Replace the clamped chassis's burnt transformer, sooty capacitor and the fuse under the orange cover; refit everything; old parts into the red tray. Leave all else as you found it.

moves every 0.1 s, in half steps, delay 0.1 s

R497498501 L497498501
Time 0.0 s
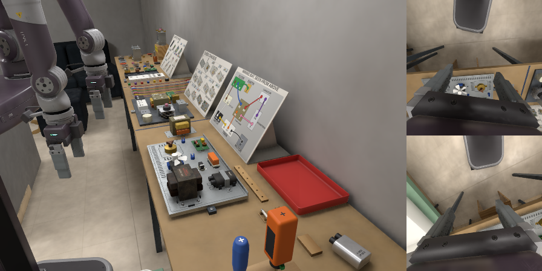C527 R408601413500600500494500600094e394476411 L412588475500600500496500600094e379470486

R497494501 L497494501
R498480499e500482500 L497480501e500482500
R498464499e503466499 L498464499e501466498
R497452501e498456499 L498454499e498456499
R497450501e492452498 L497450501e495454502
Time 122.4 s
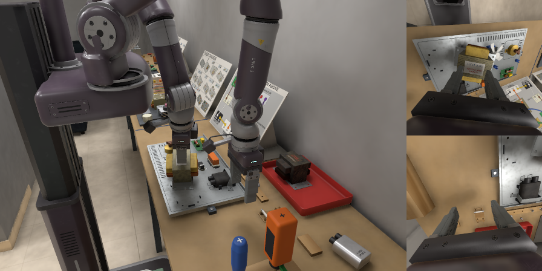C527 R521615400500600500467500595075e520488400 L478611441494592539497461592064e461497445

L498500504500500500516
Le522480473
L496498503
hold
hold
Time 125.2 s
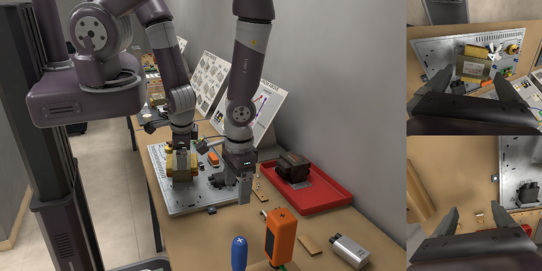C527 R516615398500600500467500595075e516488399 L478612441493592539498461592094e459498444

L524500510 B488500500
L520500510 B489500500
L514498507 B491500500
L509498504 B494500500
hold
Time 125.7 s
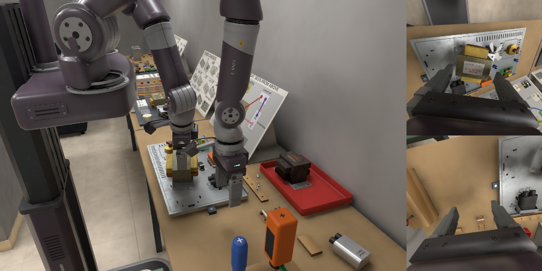C527 R511615397500600500467500595075e510488397 L478612441493592539498461592094e457499444

hold
hold
L498516508
L495534515
L492540516
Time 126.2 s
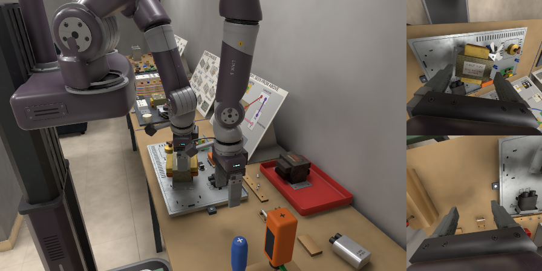C527 R511615397500600500467500595075e509488396 L478615442493592539498460592094e457501444

L493536514498502499500
L496520509
L498506504
hold
hold
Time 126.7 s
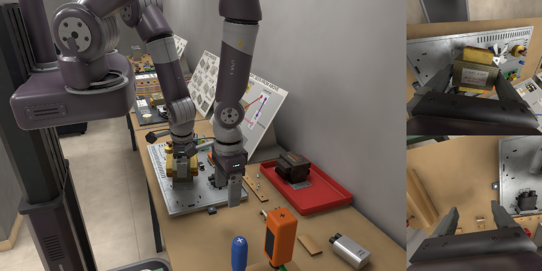C527 R511615397500600500467500595075e509488396 L478621445494592539498461592094e458506445

hold
hold
L497498501
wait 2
L496502503501500498500
L496508505
L497512507
L497514507
L497520510
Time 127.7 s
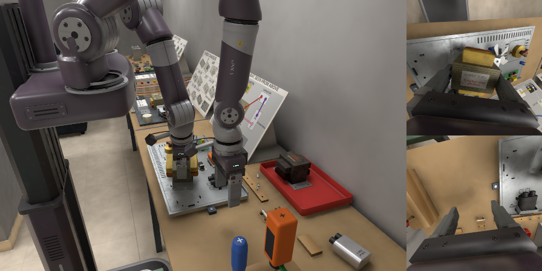C527 R510615397500600500467500595075e509488396 L477623446494592539498461592094e458508444

L496528513
L492530516
L493528514
L497516507
L498504504
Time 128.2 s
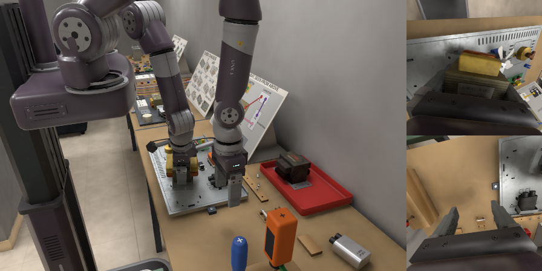C527 R511615397500600500467500595075e509488396 L477631449494592539498461592094e459514445

hold
L497498501500500500460
L497498501500500500460
L497500501500500500490
L497498501500500500490
L497498501500500500490
L497496501
L497490501
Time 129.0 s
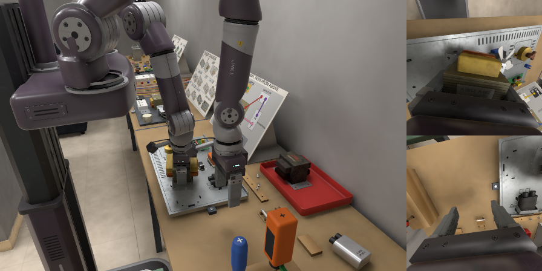C527 R511615397500600500467499595075e509488396 L477631449494592539498461592090e459514445

L497486501
L497480501
L497474501
L499470497
hold
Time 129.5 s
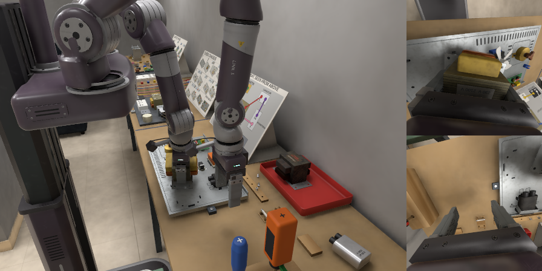C527 R511615397500600500467500595075e509488396 L476630450494592539498461592090e459513446

L502464492
hold
hold
R515498505 L498482495500498500500
R533498509 L502476487498496499500
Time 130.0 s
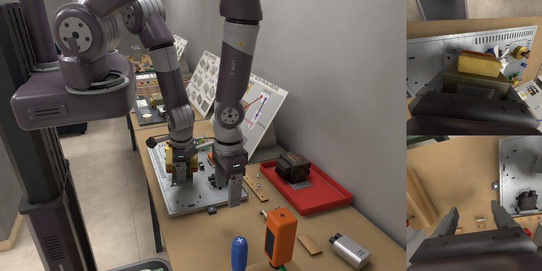C527 R511615397500600500467499595075e509488396 L477627449494592539498460592090e459511446

R546498511 L502474481496496500500
R550498511 L501478479494494499500
R547498509 L502482477495492497500
R536498508 L502484477496492498500
R527498509 L501484479496494500500
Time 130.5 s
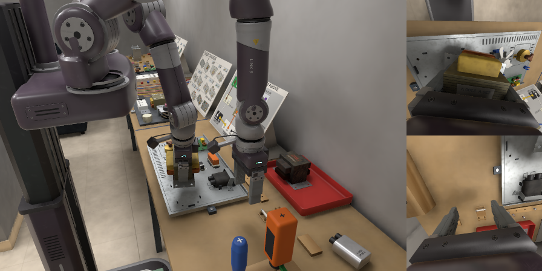C527 R524615399499600500467500595075e511489399 L478626444492593535492464593090e459509445

R516498508 L502482477494492499500
R505496504 L504482473492490498500
L504484473490490497500
L502486477488490497500
R497498501 L501488480488492497500
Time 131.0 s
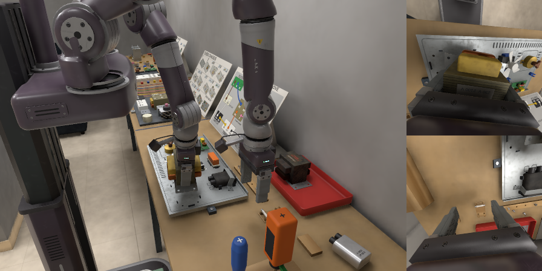C527 R528615400500600500467499595075e512490400 L479626437490596527484471594090e460510445

L501490485488492497500
L501490489487492496500
L500490491487494496500
L500488491487494496500
L500488491487494496500
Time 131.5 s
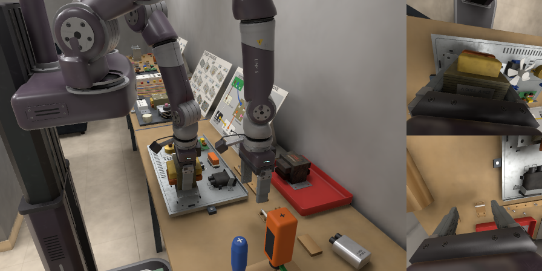C527 R528615400500600501467499595075e512490400 L479628434491599515477484596090e460509446

L499490493487494496500
L499490493487494496500
L500488491487494496500
L501488494486494498500
L501486494490494497500
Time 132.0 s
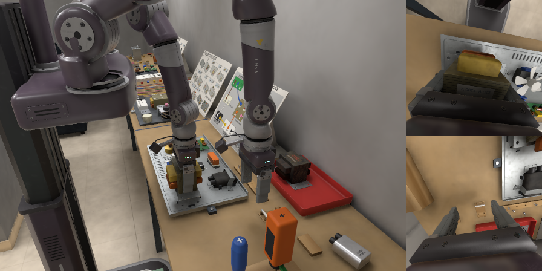C527 R528615400500600501467499595075e512490400 L479631432494600501470497595090e460509449

L501482498
hold
hold
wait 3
R494496504
R493496505
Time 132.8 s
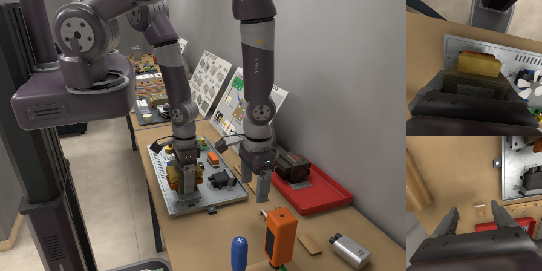C527 R528615400500600501467499595075e512490400 L479631431495600498469500595090e461509450

hold
hold
L497482501
L497490501
L496498503
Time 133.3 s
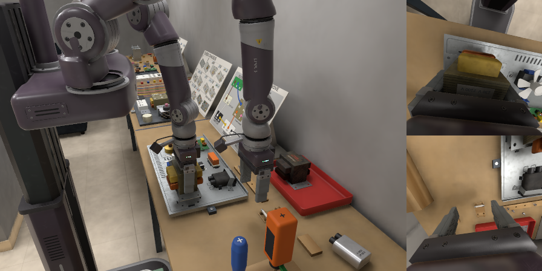C527 R528615401500600500467499595075e512490400 L479631431495600498469500595090e461509450

L496502503
L496502503
L496498503
L497494501
L498490499
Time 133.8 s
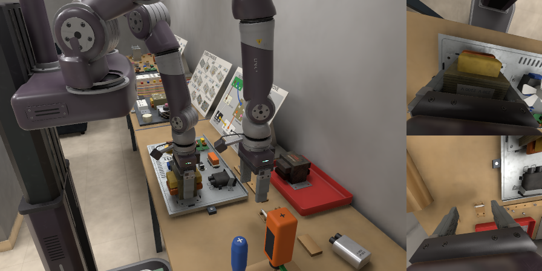C527 R528615401500600500467499595075e512490400 L479637432495600499469500595090e461514450

L497492501498500499500
L497488501
hold
hold
hold
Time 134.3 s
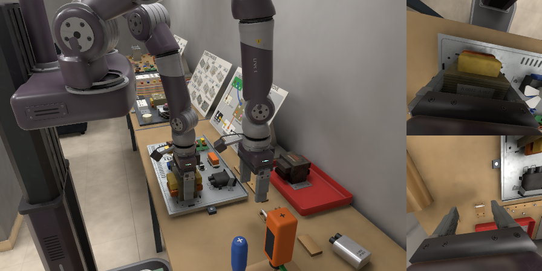C527 R527615401500600500467499595075e512490400 L479638431495600498469500595091e461515450

L497504501500500500510
hold
L494496504
L496482503
L496470503
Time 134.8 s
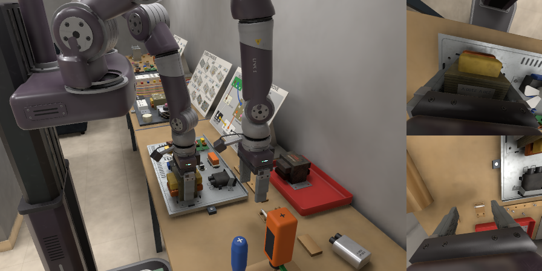C527 R527615401500600501467499595075e512490400 L479637431495600498469500595094e461515449

L495458502
L495446502
L496434503
R500500513 L498436513
R506508534 L497450534
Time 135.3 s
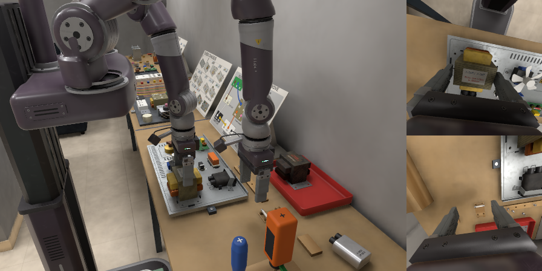C527 R527615401500600501467499595075e512490400 L479623432496600498469501595094e460503451

R511516554 L498466564
R515522574 L501480589501500498500
R519524585500500500460 L502488606502500496500
R519526589500500500460 L500490611
R520528592501500498460 L500490611504500497481
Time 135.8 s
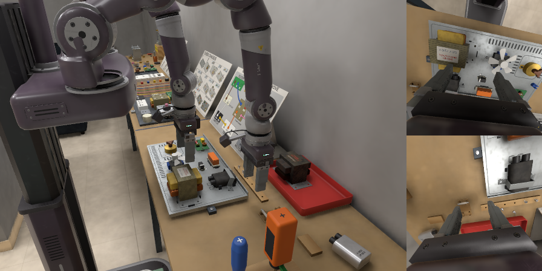C527 R532621419499600500467500595045e513496413 L480616453497600498469501595094e461493463

R519528589501500498484 L501492609
R517532584 L501492609504500497500
R516538577 L499490608
R513540560 L500490598
R506538534 L499494580503500499500
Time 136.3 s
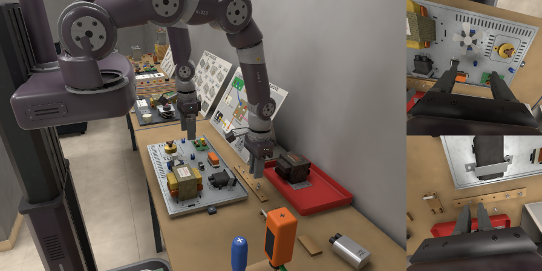C527 R537631442499600499467500595019e511509430 L482613482499600498469501595075e463489483

R502528514 L499496553
R498512504 L496498522
L496498505503500499500
R499498497
hold
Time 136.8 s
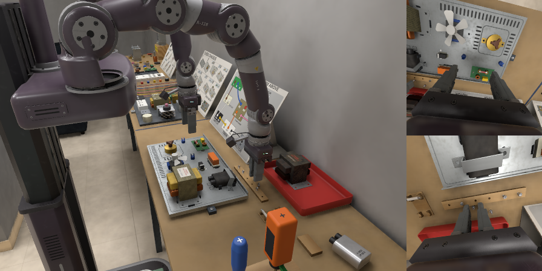C527 R538636445500600500467500595019e511516433 L482612492500600499469501595075e463488492

R499506497501500498500
R500520496
R501526494501500498500
R502522496
R498514499
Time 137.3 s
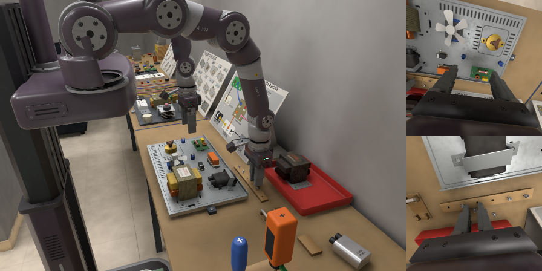C527 R538641444500600501467500595019e511520432 L482613492500600500469500595075e463488492

hold
hold
hold
R498498499498500499481
hold
hold
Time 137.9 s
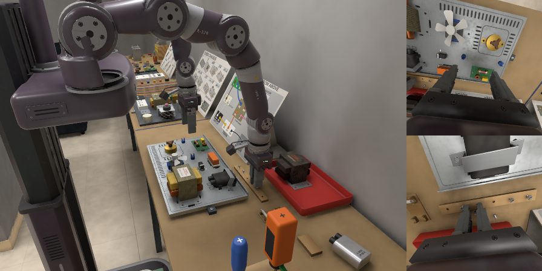C527 R538643444501600500467500595002e511522432 L482613492500600500469500595075e463488492

hold
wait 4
R501498498
hold
hold
hold
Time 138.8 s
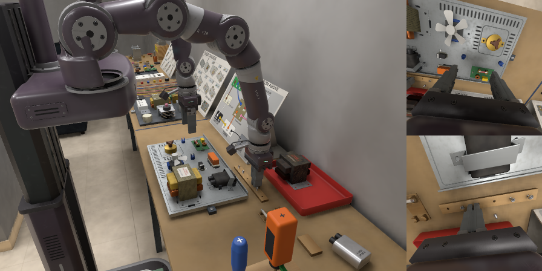C527 R538643444501600500467500595003e511522432 L482613492500600500469500595075e463488492

R496496500
R493496501
R491496500
R489498499
R490498497
R488498497
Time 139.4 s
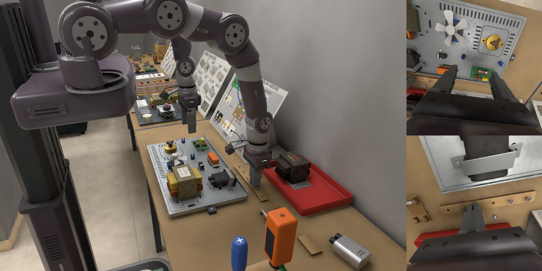C527 R537642444501600500467500595003e510521432 L482613492500600500469500595075e463488492

R485498495
R483500494
R485500495
R488500497
R498500504
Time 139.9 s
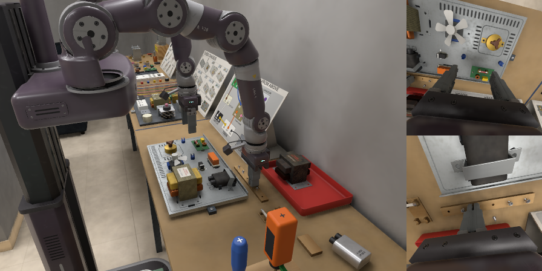C527 R536642444502600500467500595003e510520432 L482613492500600500469500595075e463488492

R505500509
R511500514
R514500513
R509500509
R503500504501500498516
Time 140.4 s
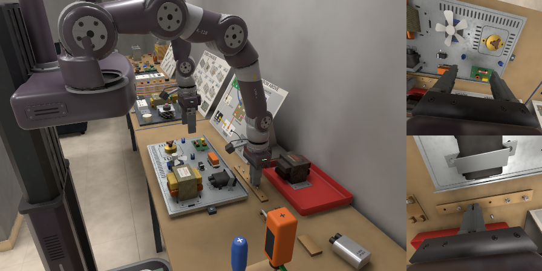C527 R538642446501600500467501595003e510522433 L482613492500600500469500595075e463488492

hold
hold
hold
hold
R498492499
R500486500
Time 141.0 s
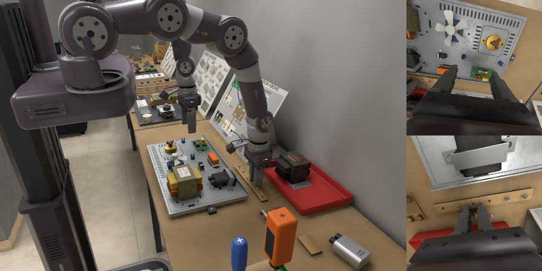C527 R538643447501600500467500595019e510523433 L482613492500600500469500595075e463488492

R512488503
R523494507
R529498509
R527500509
R517498506
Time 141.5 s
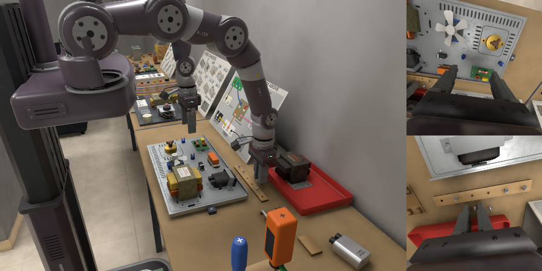C527 R543641448501600500467500595019e510523433 L482613492500600500469500595075e463488492

hold
hold
hold
R483498494
R469498491
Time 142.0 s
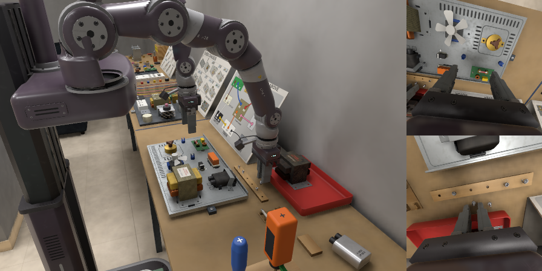C527 R545641449501600500467500595019e510525433 L482613492500600500469500595075e463488492

R475504492
R490508497
R496508498
hold
hold
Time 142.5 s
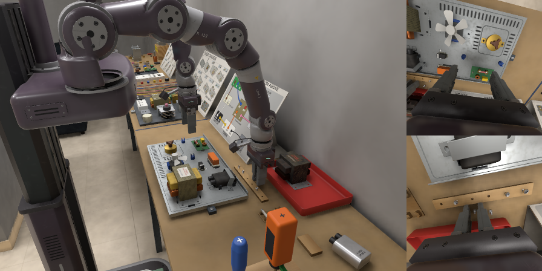C527 R541643448501600500467500595019e510524433 L482613492500600500469500595075e463488492

R497498501500498500481
hold
R498498499
hold
hold
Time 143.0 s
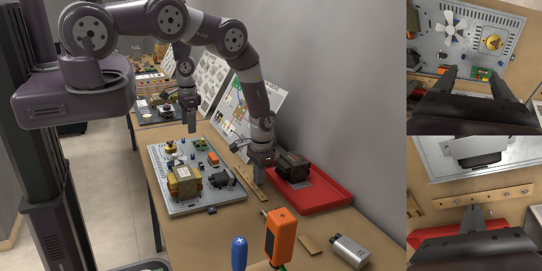C527 R541643448501600500467500594003e510524433 L482613492500600500469500595075e463488492

hold
R492494503
R485492508
R476494513
R471496515
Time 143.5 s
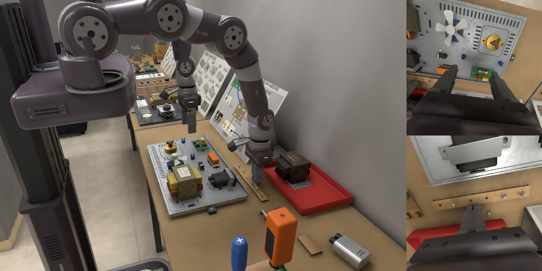C527 R539642449501600500467500594003e510523434 L482613492500600500469500595075e463488492

R476498508
R485498499
R488498497
R485498495501502503500
R481498493
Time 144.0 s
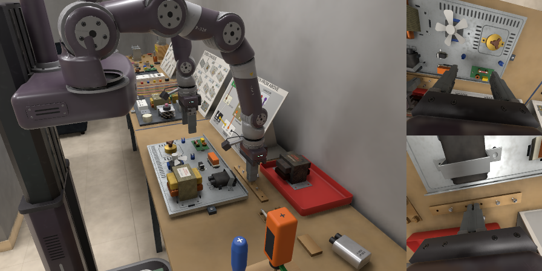C527 R535642450502600501467500594003e508521437 L482613492500600500469500595075e463488492

R481500493
R481500493
R479500492
R481502493
R485502495
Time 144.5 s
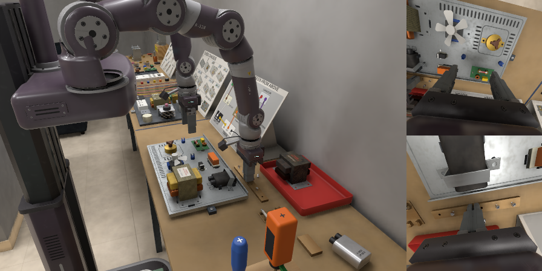C527 R532641450502600501467500595003e508519437 L482613492500600500469500595075e463488492

R487504494
R491506496
hold
R495504497499500502516
hold
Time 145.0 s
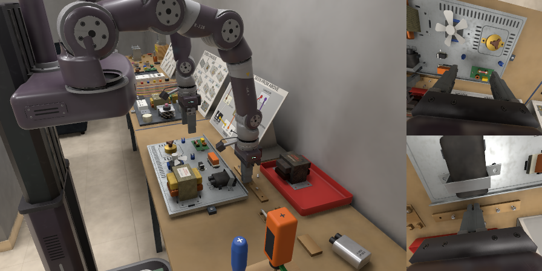C527 R531642449502600501467500595003e508519437 L482613492500600500469500595075e463488492

R496502498
hold
hold
R498492499
R500486500
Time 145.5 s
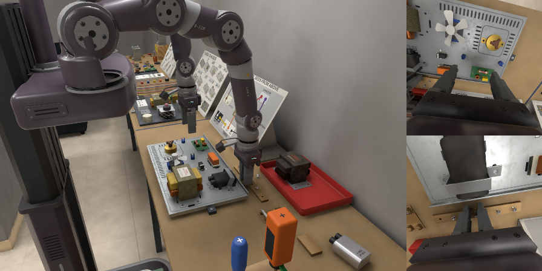C527 R530642449501600501467500595019e508520437 L482613492500600500469500595075e463488492

R513488504
R525496508
R531498509
R531498510
R517498506
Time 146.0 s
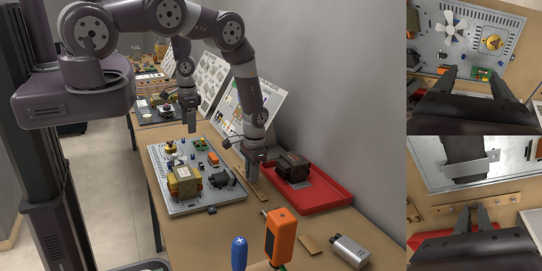C527 R536641451501600501467500595019e508520436 L482613492500600500469500595075e463488492

R504498502
hold
hold
R496502500
R495506502
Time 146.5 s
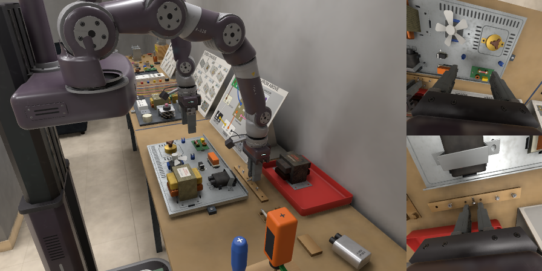C527 R538641451501600501467500595019e509521436 L482613492500600500469500595075e463488492

R495506502
R497504501
R498502499
hold
R498500499500500500489
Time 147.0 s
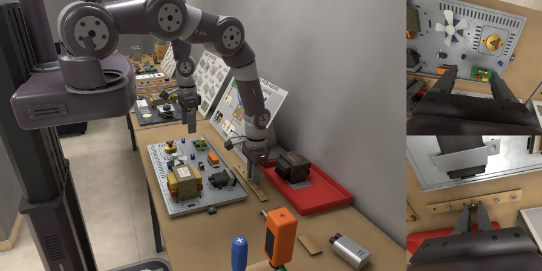C527 R537642452501600501467500594019e508523436 L482613492500600500469500595075e463488492

hold
hold
R498498499500500500497
hold
hold
R498494499500500500506
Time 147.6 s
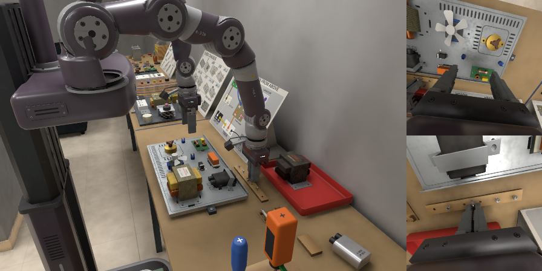C527 R537643452501600500467500594008e508523436 L482613492500600500469500595075e463488492

R500490500
R512492497
R524496496
R529500494
R529502494
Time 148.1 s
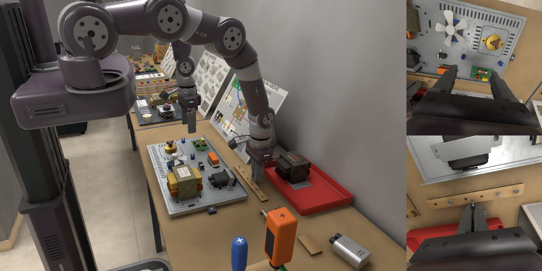C527 R541642451500600500467500595008e509524435 L482613492500600500469500595075e463488492

R517506497
R503510499499500497500
R496510498
R492506498
R490502497
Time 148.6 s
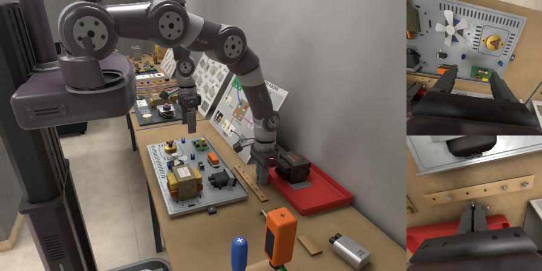C527 R544644450501600500467500595008e509528434 L482613492500600500469500595075e463488492

R492498498
R495496497
R495494497
R492492498
R492492498
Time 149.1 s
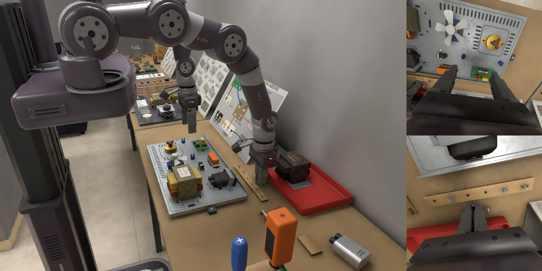C527 R543644450502600500467500595008e509527434 L482613492500600500469500595075e463488492

R492494498
R492494498
R492494498
R493494497
R493494497
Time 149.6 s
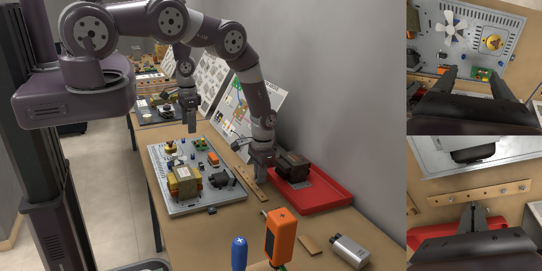C527 R542643450502600500467500594008e509525434 L482613492500600500469500595075e463488492

R492494498
R492494498
hold
R495496497
hold
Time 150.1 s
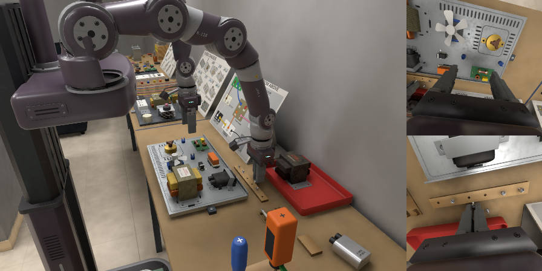C527 R541642449501600500467500594008e509524434 L482613492500600500469500595075e463488492

R496498500
hold
R496498498
hold
hold
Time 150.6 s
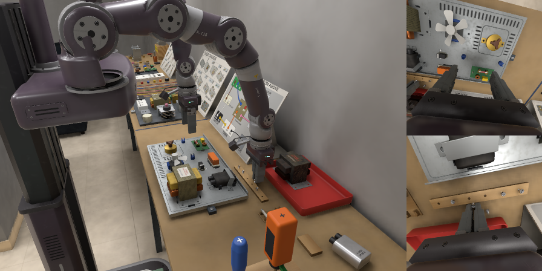C527 R540642449501600500467500595008e509523434 L482613492500600500469500595075e463488492

R496498498
hold
R496498498
hold
hold
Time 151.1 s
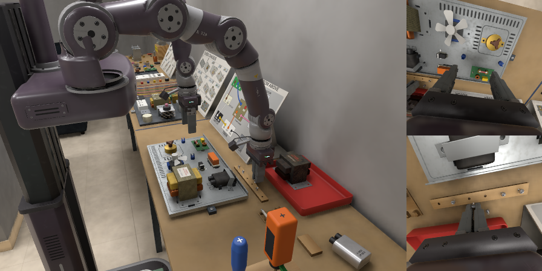C527 R540642449501600500467500595008e509523434 L482613492500600500469500595075e463488492

R498494499
R498488499
R498482499
R494486495
R487494489
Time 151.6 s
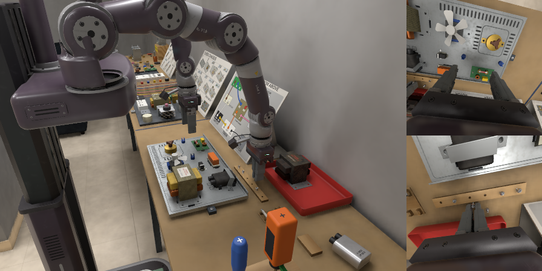C527 R540639449501600500467500594008e510521434 L482613492500600500469500595075e463488492

R484500488
R486498489
R488498492
hold
hold
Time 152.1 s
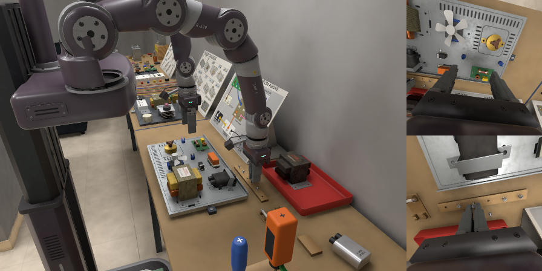C527 R537639446501600500467500595008e510519434 L482613492500600500469500595075e463488492

hold
R500502500
R500504500
R500506500
R498506499
R498506499
